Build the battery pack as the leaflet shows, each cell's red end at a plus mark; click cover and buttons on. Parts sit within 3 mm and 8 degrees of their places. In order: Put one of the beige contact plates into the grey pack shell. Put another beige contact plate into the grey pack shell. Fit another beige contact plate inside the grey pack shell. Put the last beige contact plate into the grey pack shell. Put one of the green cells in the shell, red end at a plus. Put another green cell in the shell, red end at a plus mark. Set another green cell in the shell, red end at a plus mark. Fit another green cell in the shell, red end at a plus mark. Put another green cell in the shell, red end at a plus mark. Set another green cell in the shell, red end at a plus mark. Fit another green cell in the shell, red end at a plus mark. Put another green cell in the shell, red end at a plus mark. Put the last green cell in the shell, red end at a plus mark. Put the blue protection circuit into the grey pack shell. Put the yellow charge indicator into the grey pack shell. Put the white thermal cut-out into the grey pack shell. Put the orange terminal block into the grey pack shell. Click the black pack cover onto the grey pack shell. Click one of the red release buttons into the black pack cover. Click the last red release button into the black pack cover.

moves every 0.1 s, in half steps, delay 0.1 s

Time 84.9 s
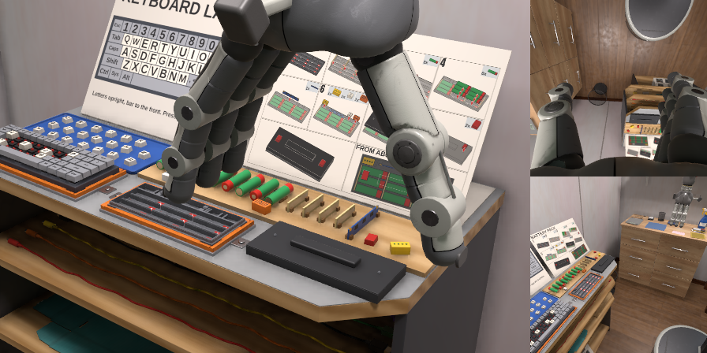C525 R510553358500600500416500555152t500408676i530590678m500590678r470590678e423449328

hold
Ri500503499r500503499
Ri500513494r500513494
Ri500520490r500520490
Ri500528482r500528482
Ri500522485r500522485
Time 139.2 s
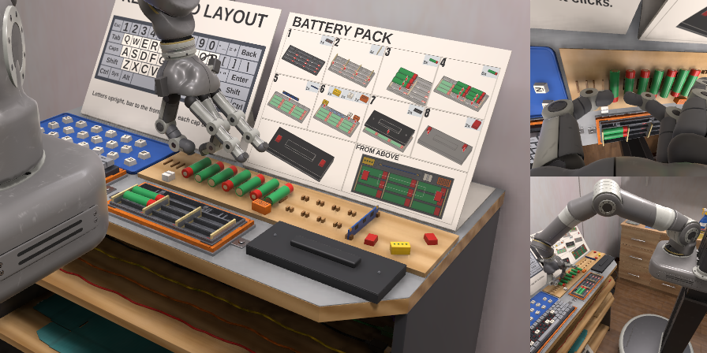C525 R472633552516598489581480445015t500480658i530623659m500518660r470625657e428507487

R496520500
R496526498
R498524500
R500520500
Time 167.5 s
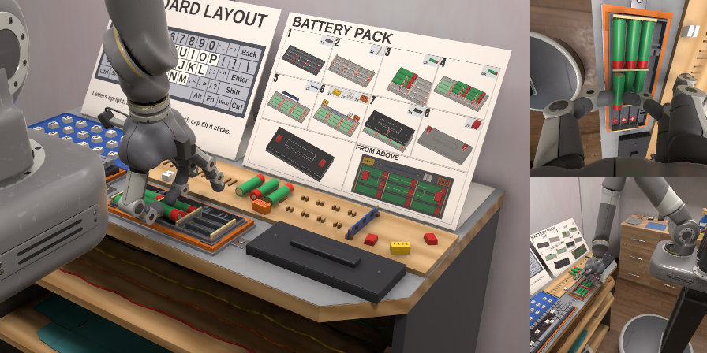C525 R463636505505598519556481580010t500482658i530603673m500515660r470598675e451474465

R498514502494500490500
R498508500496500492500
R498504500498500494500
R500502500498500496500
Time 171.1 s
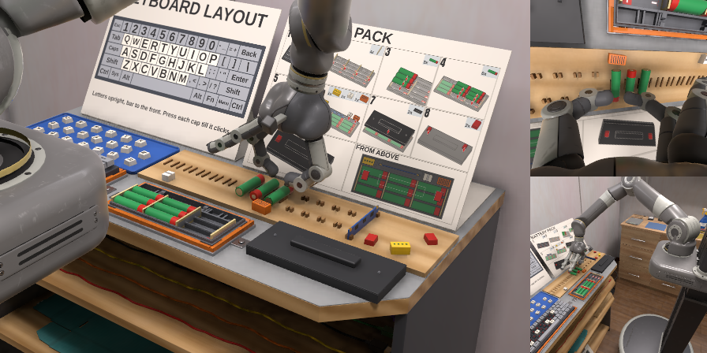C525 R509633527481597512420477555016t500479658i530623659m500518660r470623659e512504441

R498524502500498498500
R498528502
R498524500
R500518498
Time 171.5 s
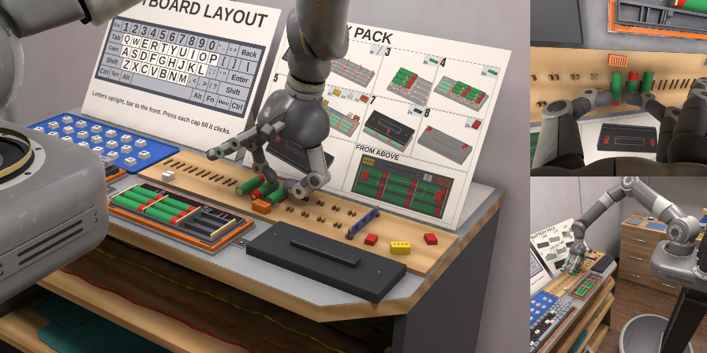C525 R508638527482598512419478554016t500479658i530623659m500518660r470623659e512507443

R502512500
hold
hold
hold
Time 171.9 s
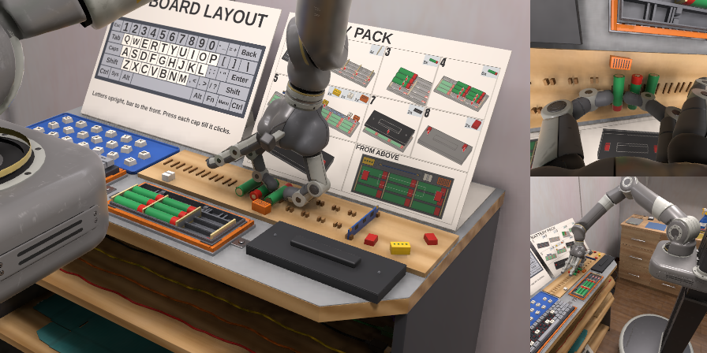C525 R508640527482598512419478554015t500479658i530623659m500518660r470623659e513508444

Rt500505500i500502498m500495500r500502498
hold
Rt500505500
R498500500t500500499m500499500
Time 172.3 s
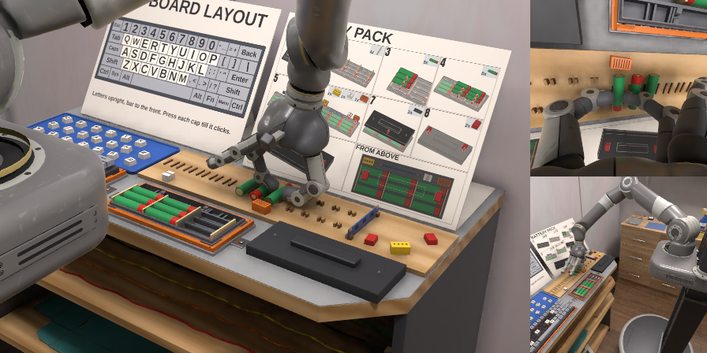C525 R508640527482598512419478554010t500482659i530622660m500515660r470622660e513508444

Rt500501498i500502498m500497498r500502498
Rt500503498i500498502m500494497r500498502
Rt500503498i500494505m500495497r500494505
Rt500504498i500492506r500492506
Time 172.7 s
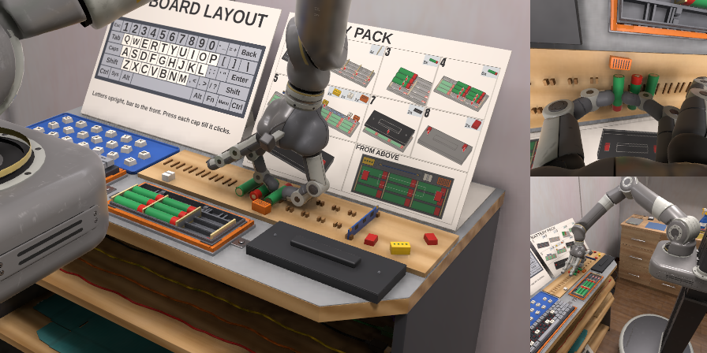C525 R508640527482598512419478554010t500481658i530619662m500515660r470619662e513508444

R500498500i500492506r500492506
R500496500i500494504r500494504
R500490500i500494504r500493504
R500484500i500494504r500494504
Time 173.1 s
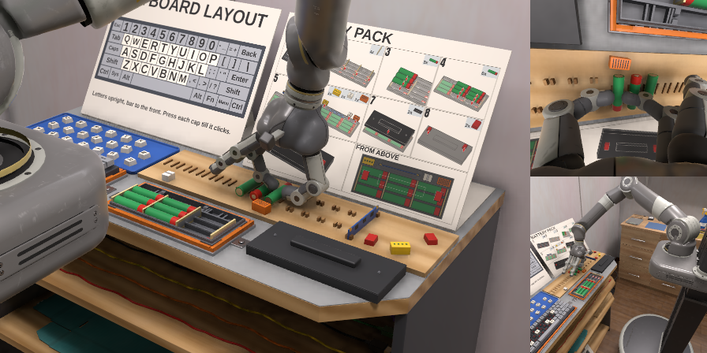C525 R508639527482598512419478554010t500481658i530610668m500515660r470610668e513508444

R496478496500506500500i500494504r500493504
R490474488500518502500r500493504
R473478475498540502500e474444495
R455488459496566502500e436412517
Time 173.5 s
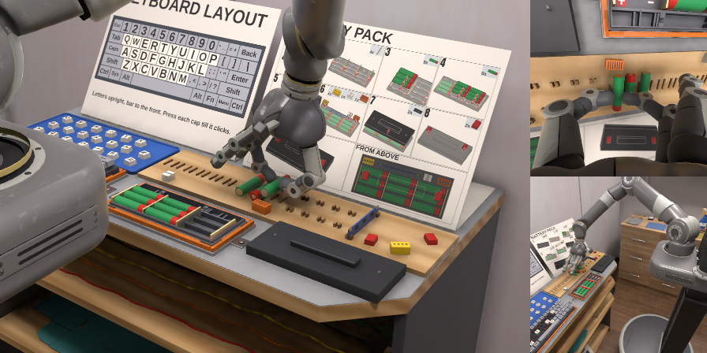C525 R505634525483597515429478567010t500481658i530605672m500515660r470602673e510500442

R445496449496582502500r500497502e411404532
R445496445496588502500e407416530
R447498443496588504500e413432528
R445498445496588506500e413444528
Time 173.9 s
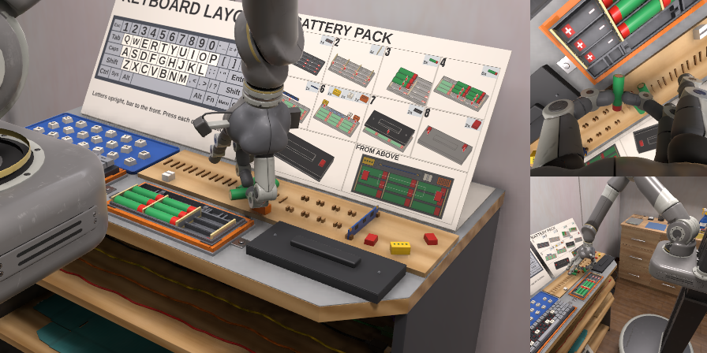C525 R493633513492598520485479597010t500481658i530605672m500515660r470600675e490481449

R443498447496588506500r500501499e409454530
R443500447498588504500e407462530
R453498455498574504500e420472524
R467498469498550502500r500499500
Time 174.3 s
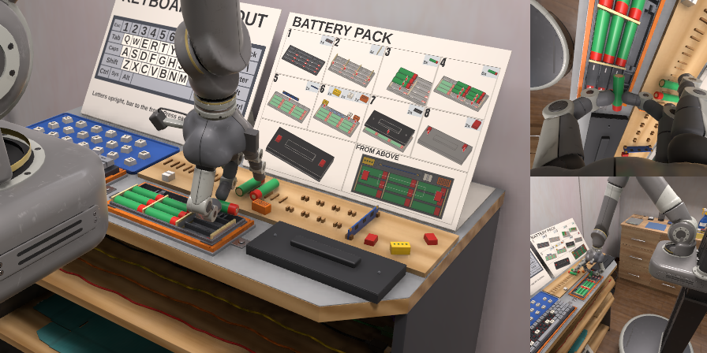C525 R482633502502598521546480586010t500481658i530604672m500515660r470600674e472473455

R484500484498526502500
R492502494r500497501
hold
R500500500500500500500
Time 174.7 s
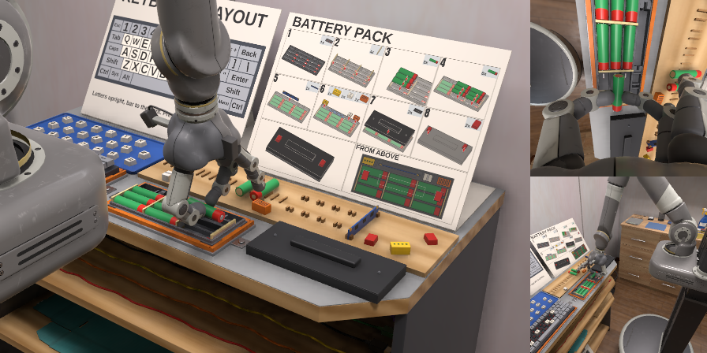C525 R479633500503598520556481580010t500481658i530604672m500515660r470597675e468472456

hold
hold
R500506500500498500500
R498510502
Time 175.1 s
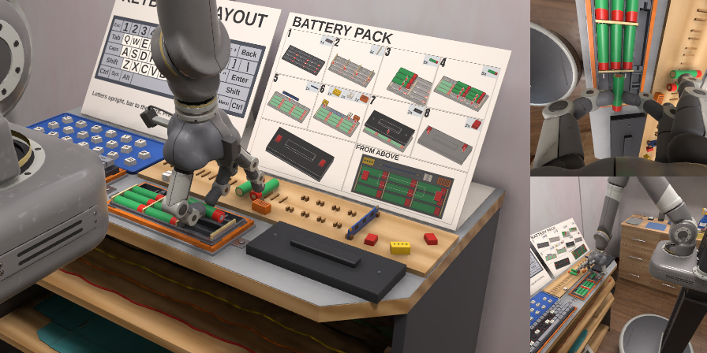C525 R479634500503598521556481580010t500481658i530604672m500515660r470597675e469472456

R498510502500498500500
R500508500
R502504498
R504502498
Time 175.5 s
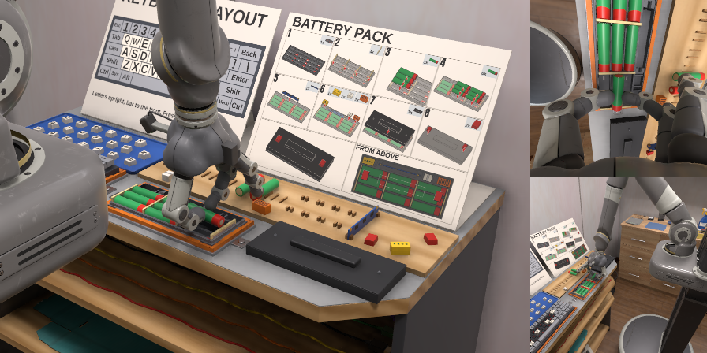C525 R479636501503598521556481581010t500481658i530604672m500515660r470597675e469474457

R502504498500500498500
R500510500498500496500
R496514500496500494500
R496512500494500492500
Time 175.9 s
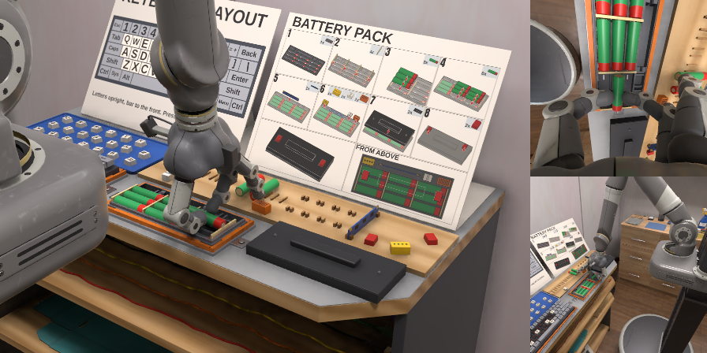C525 R480638500506598519555481581010t500481658i530604672m500515660r470597675e466475460

R498508500494500492500
R500504502496500492500
hold
R500500500
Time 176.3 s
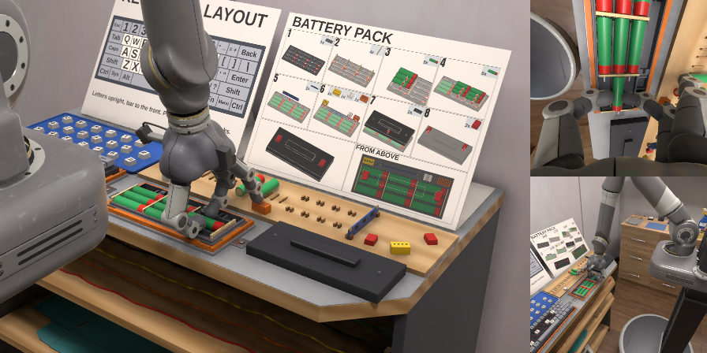C525 R479639501510598516554481582010t500481658i530604672m500515660r470597675e459476465

hold
hold
Rt500502499m500497499
Rt500499500m500499500
Rt500498500m500502500
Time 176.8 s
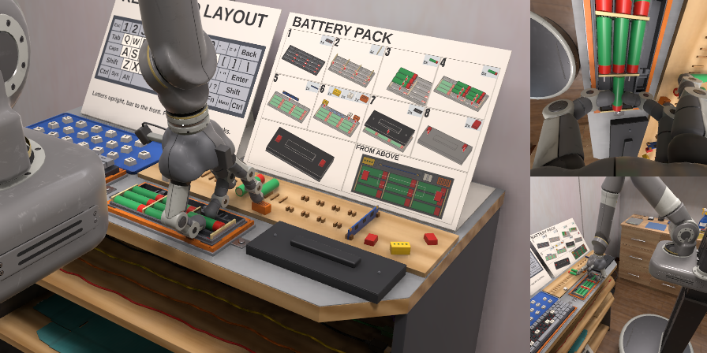C525 R479639500510598516554481582010t500481658i530604672m500515660r470597675e459476465

hold
Rt500498500
hold
R500496500
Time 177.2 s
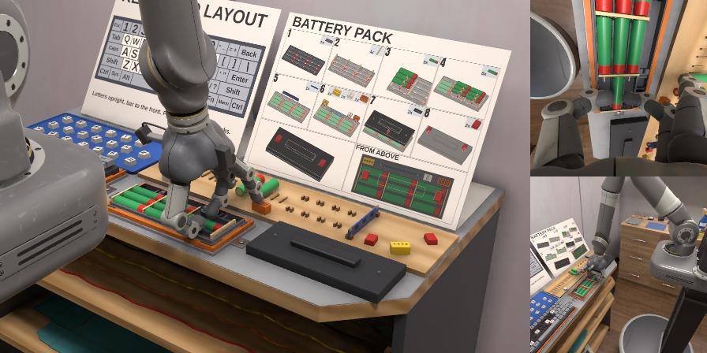C525 R479639500510598516554481582013t500480658i530604672m500517660r470597675e459476465

R500488500t500498501
R504480506500492500500t500499500i500507496m500501500r500509495
R512472516500476500500t500501500i500512492r500516491
R523476530502456500500t500501500i500515489r500517490
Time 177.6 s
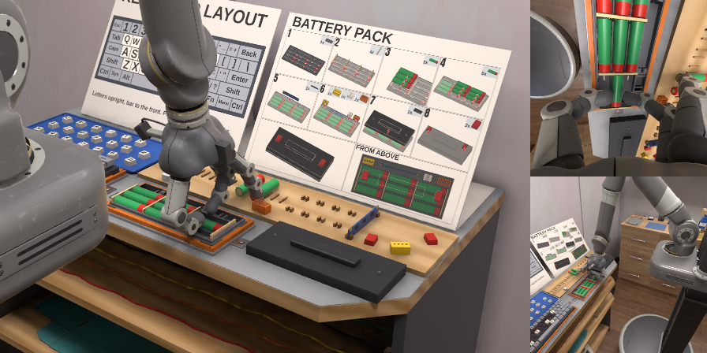C525 R480636501510598517550481584015t500479658i530608670m500517660r470601673e460473462

R535488545502436500500i500512490r500515490
R543498553500422500500i500509492r500513491
R545500559502416500500i500508493r500510492
R545498559502416502500i500507494
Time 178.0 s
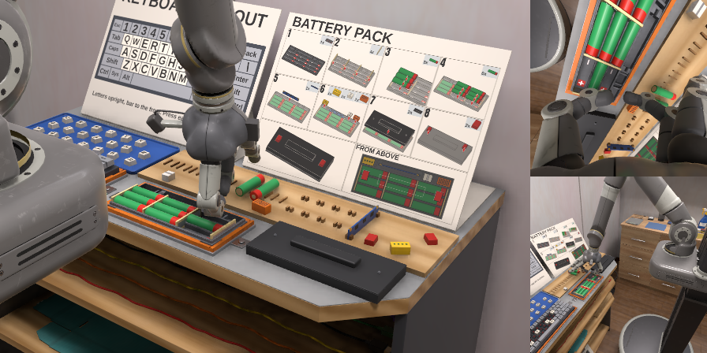C525 R487633511501598520502480598015t500480658i530618663m500518660r470620661e478478455

R545498559502416502500i500503497r500503497
R545500559504416502500i500504496e607570464
R541500559504418504500e607588464
R539498551502430502500i500505496e582584476
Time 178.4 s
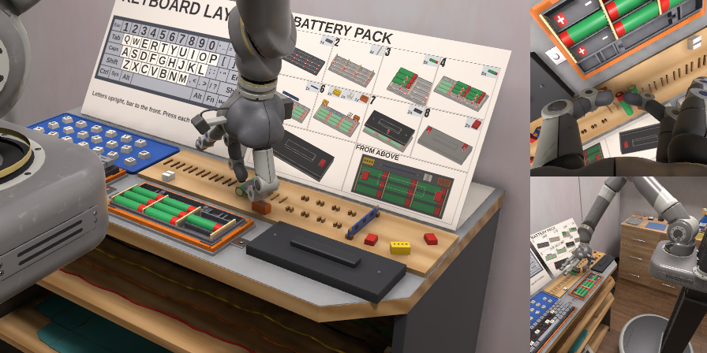C525 R497633524488598517442479579015t500480658i530620661m500518660r470624657e501493448

R531498537502448502500e542558495
R517500524502468502500i500505496e518534504
Ri500502498e506514504
hold
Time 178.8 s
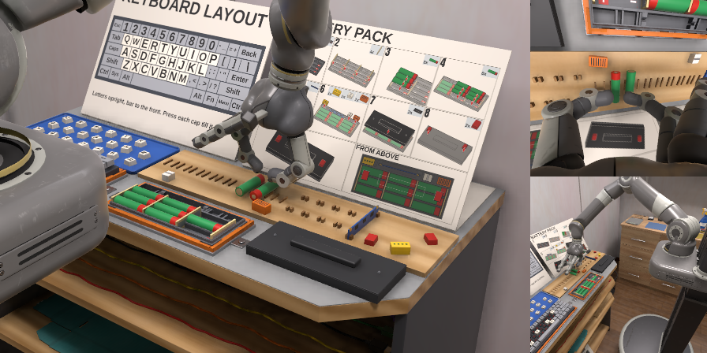C525 R502633531481597513419477554015t500480658i530625657m500518660r470624657e507502448

hold
Ri500502498
R500506502
R500518504500502500500
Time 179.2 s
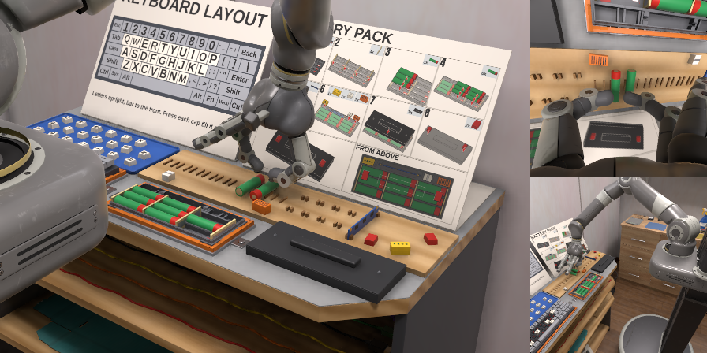C525 R502633531481597513420477555015t500480658i530623659m500518660r470624657e507502448

R498526504i500503497
R498526502500502500500
R500522500
R500514500
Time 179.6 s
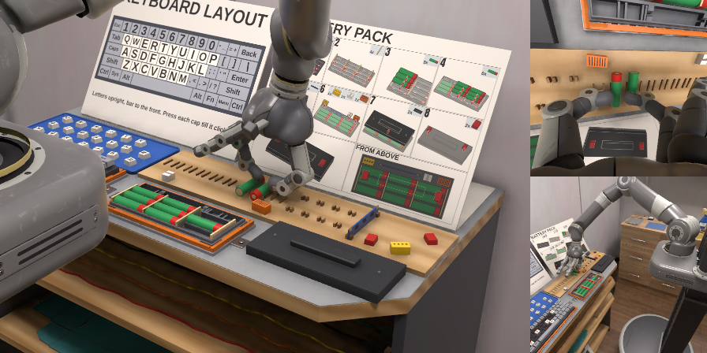C525 R502638532481597513420477556015t500480658i530622659m500518660r470624657e507505450

R500508500
hold
hold
Rt500504500i500502498m500496500
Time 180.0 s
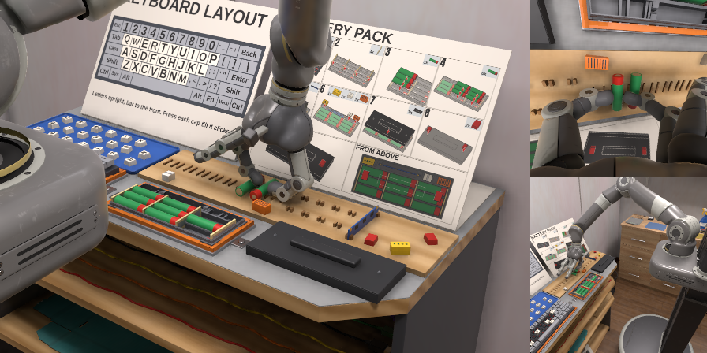C525 R502640532481597513420477556014t500480658i530622659m500517660r470624657e508506450

Rt500505500m500495500
Rt500505500
Rt500499499i500503497m500499500
Rt500501498i500503498m500497498r500499501
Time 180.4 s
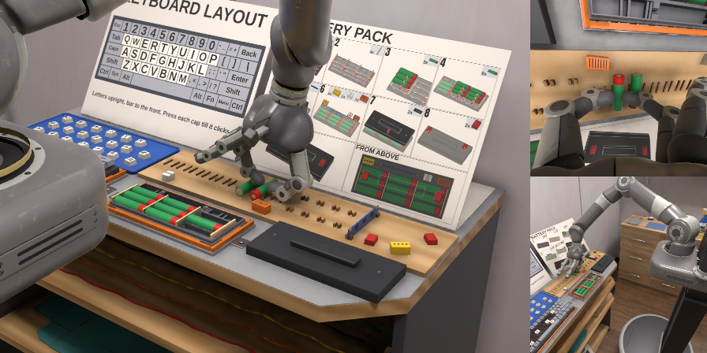C525 R502640532481597513420477556010t500482659i530621660m500515661r470624657e508506450

Rt500503497i500499501m500494496r500495505
Ri500494505m500495497r500493506
Ri500492506r500492506
Ri500491507r500492506
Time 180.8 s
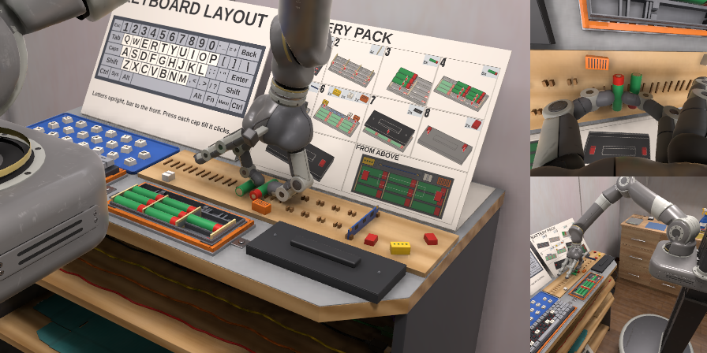C525 R502640532481597513420477556010t500481658i530617663m500515660r470618663e508506450

R500496500i500493505r500492506
R500494500i500492505r500492505
R500488500r500492505
R500482498500498498500i500494504r500492505
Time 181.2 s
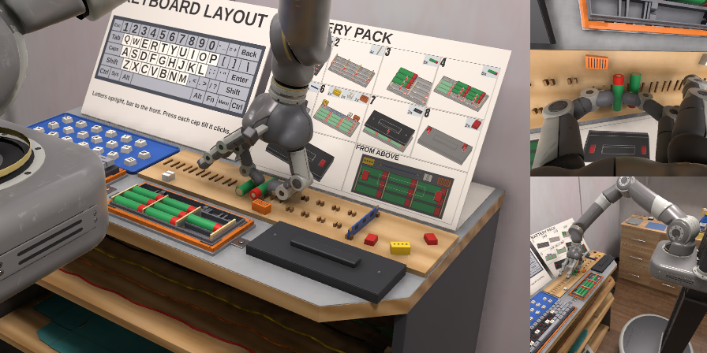C525 R502638532481597513420477556010t500481658i530608670m500515660r470608669e507505450

R496476492500488498500i500494503r500492505
R488474484500472498500r500492505
R477482468502446498500
R467492455504422496500i500496502r500497501
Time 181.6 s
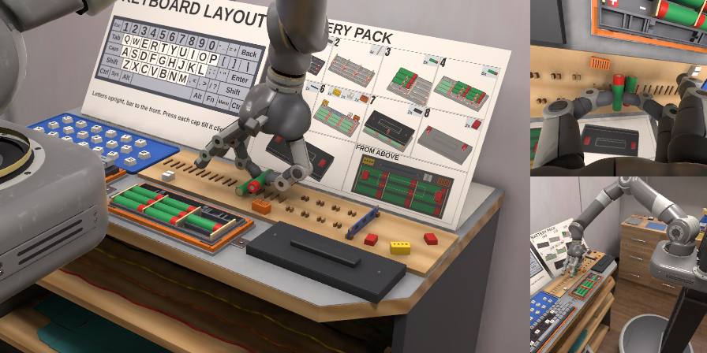C525 R499634528481598509409479536010t500481658i530602673m500515660r470600674e507501447

R463498447504414496500
R463498447504412496500
R463500449504412496500i500497501r500499500
R461500449504412498500
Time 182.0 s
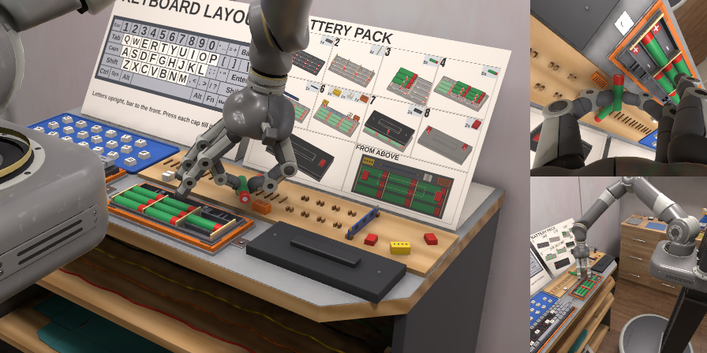C525 R491633516481598500406482471010t500481658i530598675m500515660r470598675e509499443

R461500449504412500500e506496486
R465498451504416500500e506496486
R473498461502438500500
R482498478502462500500
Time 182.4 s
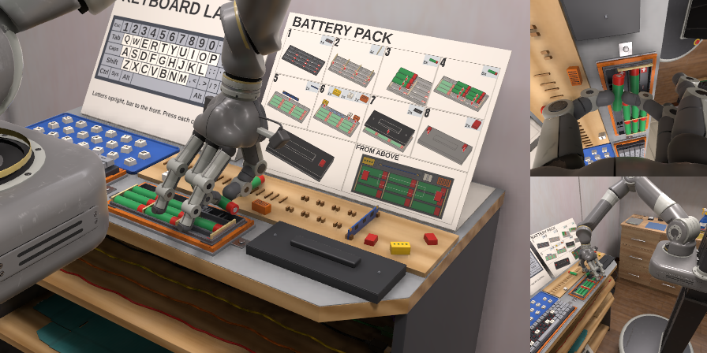C525 R483633506484598493439485422010t500481658i530597675m500515660r470597675e509497440

R492500490500482502500
hold
hold
hold
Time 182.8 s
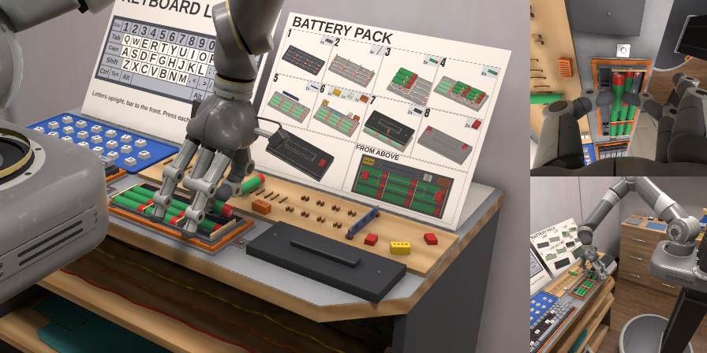C525 R482633505484598492446484417010t500481658i530597675m500515660r470597675e509498440

R498506502496502502500
R498510502494502504500
R500510502
R500508500
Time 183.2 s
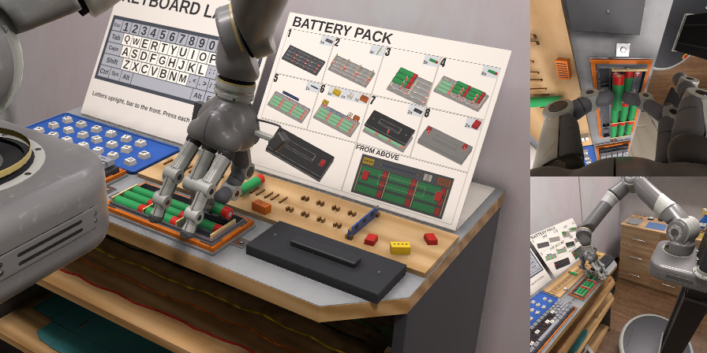C525 R482635505482598489445481418010t500481658i530597675m500515660r470597675e510500441

R500504498
R504502498
R504506498
R500510500498500496500
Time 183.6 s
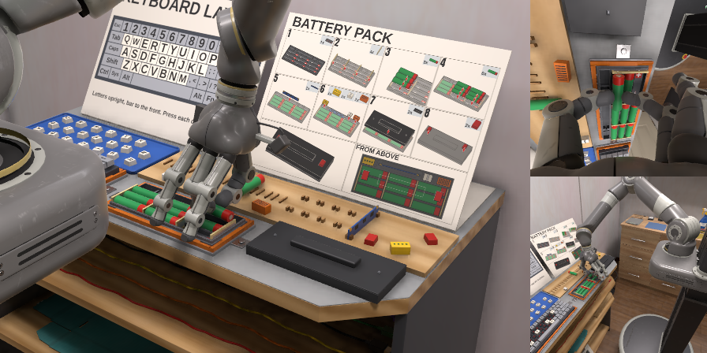C525 R483636505482598489445481418010t500481658i530597675m500515660r470597675e510501442

R498512502496498492500
R498512502494500492500
R498508500494500492500
R500504500496500494500
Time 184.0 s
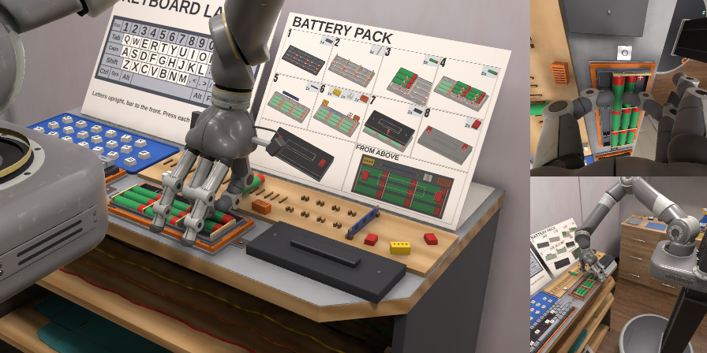C525 R482639505487598485445481419010t500481658i530597675m500515660r470597675e507501447

R498502502
R500500500500500498500
hold
hold
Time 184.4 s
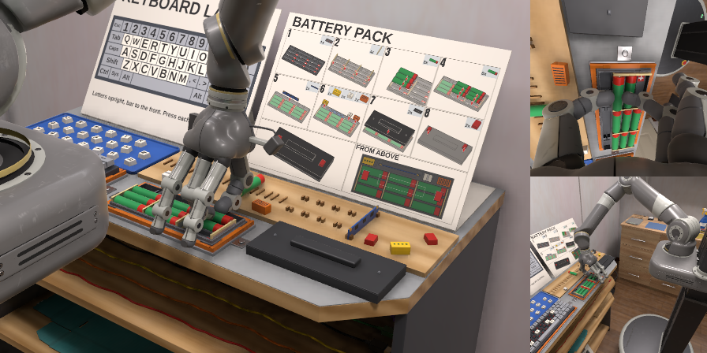C525 R482639505489598485444481419010t500481658i530597675m500515660r470597675e506501448

Rt500503499m500496498
R500500500t500501500m500499500
Rt500499500m500501500
Rt500498500m500502500
hold
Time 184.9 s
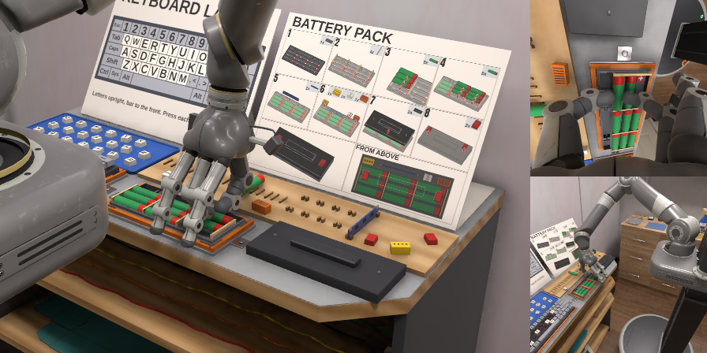C525 R482639505489598485444481419011t500481658i530597675m500515660r470597675e506501448

Rt500498500
hold
R500494500
R500484502500502500500t500498500
R504476510500516500500t500500501i500510495m500501500r500510495
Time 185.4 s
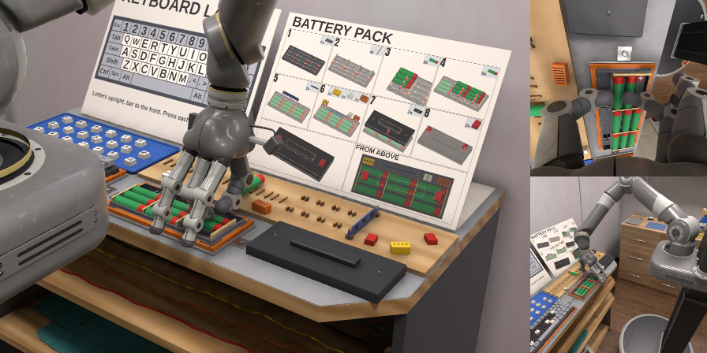C525 R482638505489598485444481419014t500479658i530597675m500517660r470597675e506500447

R511472524500536500500t500501500i500516491r500516491
R521480548500568500500t500501500i500516490r500516490
R529492565500596500500i500516489r500516489
R534498573500608500500i500512491r500512491
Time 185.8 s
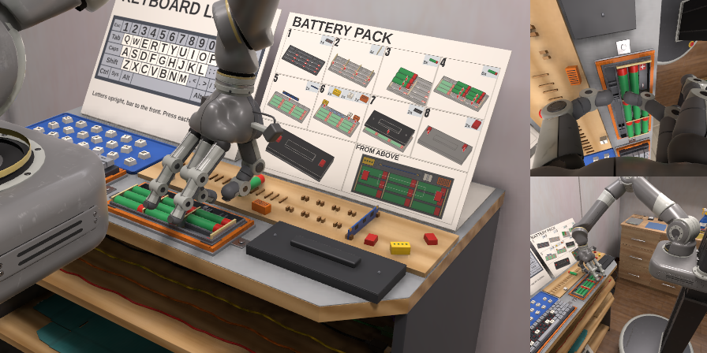C525 R486633513484598490418481446015t500480658i530612667m500517660r470612666e506499447

R534500575502610498500i500510492r500509493e496510512
R532500571502606498500i500506495r500506495
R529498567500602498500i500504497
R523498554500580498500
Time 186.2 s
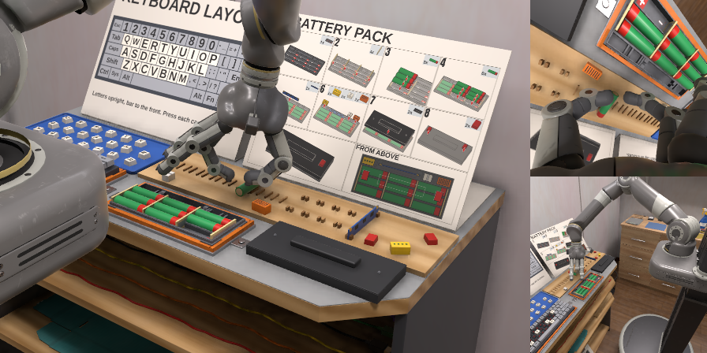C525 R493633529483598504405482525015t500480658i530623658m500517660r470623658e503501452

R513498536502552498500
R506500518502526500500
R502500506502508500500
hold
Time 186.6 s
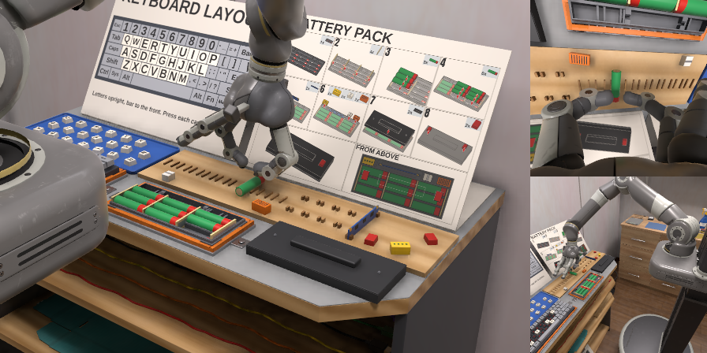C525 R496633536485599509419483556015t500480658i530625657m500518660r470624657e501500454

hold
R500512498500496500500
R500524500
R500528500500496500500
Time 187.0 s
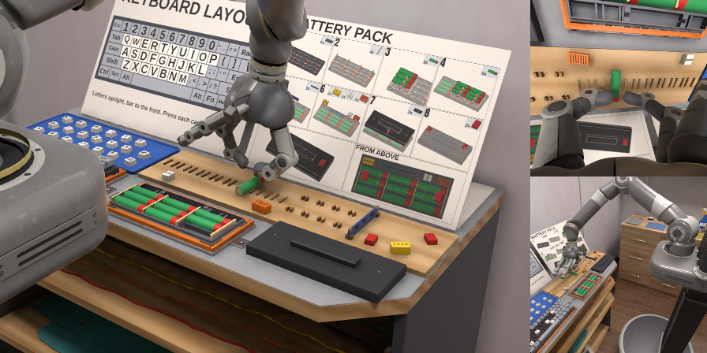C525 R496634536485598509418483555015t500480658i530625657m500518660r470624657e502502455

R500524500
R500518500
R500512500
hold
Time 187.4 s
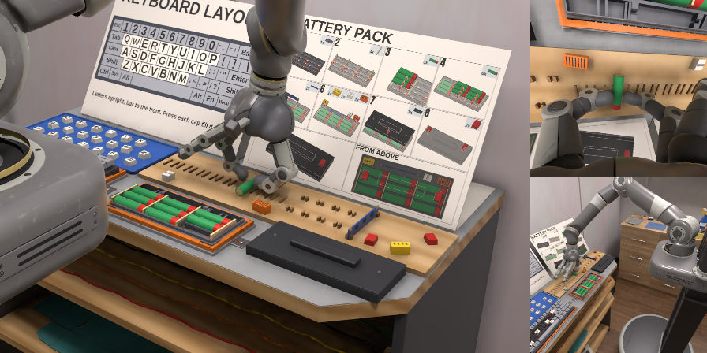C525 R496639536485598509417483554015t500480658i530625657m500518660r470624657e502505456

hold
hold
Rt500505500m500495500
hold
R500500500t500505500m500495500
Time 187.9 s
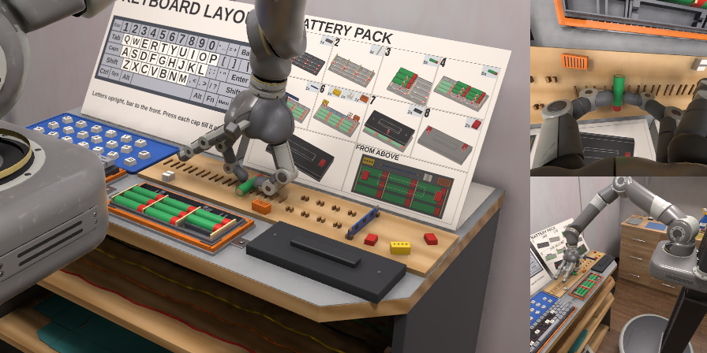C525 R496640536485599509417483554011t500481658i530625657m500516660r470624657e502505456

Rt500500499m500499499
Rt500501498i500497503m500496497r500497502
Rt500503497i500493506m500494496r500493506
Rt500503498i500493506r500493506
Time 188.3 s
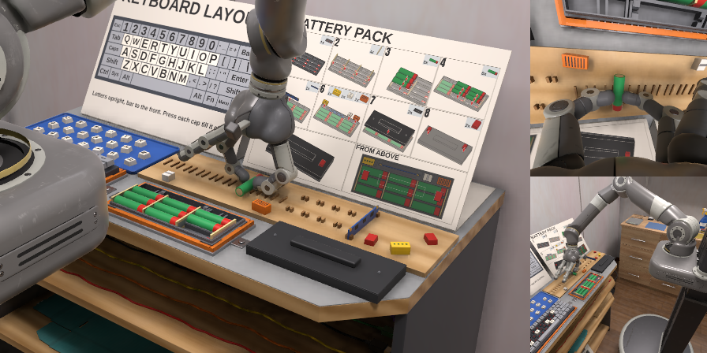C525 R496640536485598509417483554010t500481658i530624658m500515660r470623658e502505456

Ri500492506r500492506
R500498500i500492506r500492506
R500496500i500492506r500492506
R500490500i500492505r500492505
